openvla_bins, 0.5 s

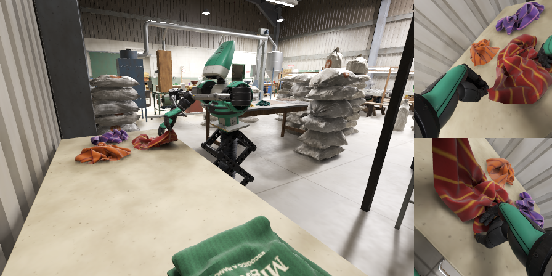R -288 -1 1452, -2 96 29, -69 20 -70, 29, tips 15 25 124, 21 68 126, 4 68 126, -13 69 122, -28 71 109. L -225 -57 1229, -9 96 26, 96 2 28, 0, tips 14 -44 124, 22 -52 126, 4 -43 124, -13 -47 122, -28 -49 109. Base. Camera 1268, 1 -96 -29

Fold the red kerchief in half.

128 137 130 128 128 128 77 128 128 128 128 128 128 128 128 128 128 128 128 128 128 128 128 128 128 128 128 128 0 128 128 128 128 128 128 128 128 128 128 128 128 128 128 128 128 128 128
